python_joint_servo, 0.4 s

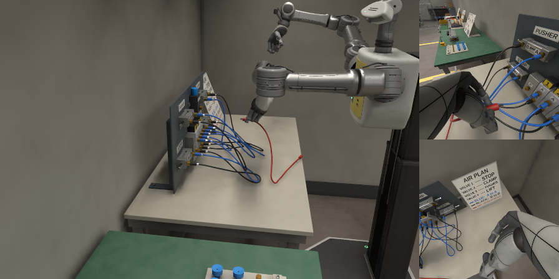R joints 91 113 -84 87 -54 85 -128, 465 -497 465, -13 74 -66, 60 -47 -64, 12, tips 16 31 122, 18 71 124, 7 47 80, -11 43 71. L joints 87 29 -76 102 -119 113 2, 574 17 234, 48 -19 -85, -9 -98 17, 0, tips 18 -38 121, 20 -61 123, 7 -49 68, -11 -46 60. Torso joints 741. Base. Camera 471 1555 759, 16 -91 -37, -99 -17 0
right.servo_j([1.591, 1.969, -1.474, 1.527, -0.945, 1.485, -2.237])
right.gripper.move(0.012)
right.move_thumb(0.016, 0.031, 0.122)
right.move_index(0.018, 0.071, 0.124)
right.move_middle(0.007, 0.047, 0.080)
right.move_ring(-0.011, 0.043, 0.071)
left.servo_j([1.519, 0.501, -1.324, 1.782, -2.076, 1.970, 0.039])
left.gripper.move(0.000)
left.move_thumb(0.018, -0.038, 0.121)
left.move_index(0.020, -0.061, 0.123)
left.move_middle(0.007, -0.049, 0.068)
left.move_ring(-0.011, -0.046, 0.060)
torso.move(0.741)
base.move(0.000, 0.000, 0.000)

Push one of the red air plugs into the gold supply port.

right.servo_j([1.593, 1.971, -1.483, 1.533, -0.944, 1.477, -2.238])
right.move_thumb(0.016, 0.030, 0.122)
right.move_middle(0.007, 0.047, 0.081)
left.servo_j([1.568, 0.521, -1.516, 1.546, -2.041, 1.734, -0.018])
left.move_thumb(0.020, -0.064, 0.109)
left.move_index(0.024, -0.036, 0.107)
left.move_middle(0.007, -0.048, 0.067)
torso.move(0.743)
